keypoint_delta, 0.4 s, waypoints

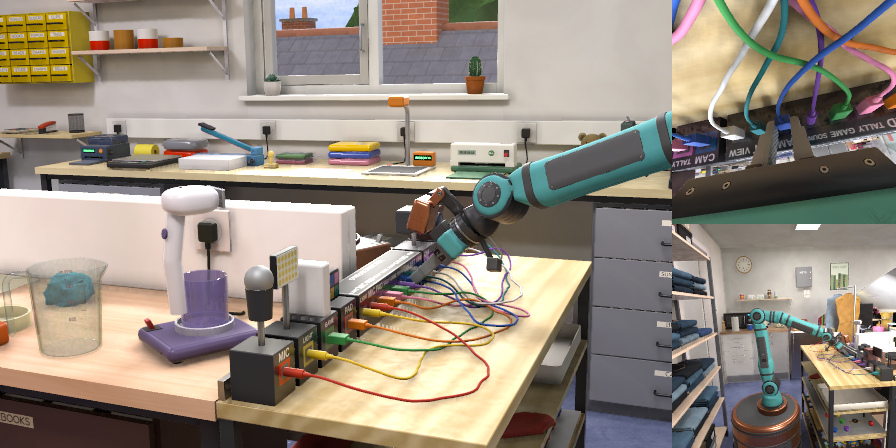R 152 419 1602, -65 71 28, -40 0 -92, 19. Base. Camera 471, 0 19 98, 100 3 0

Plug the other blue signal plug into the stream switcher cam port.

R499500501492500482507500516 B500500500
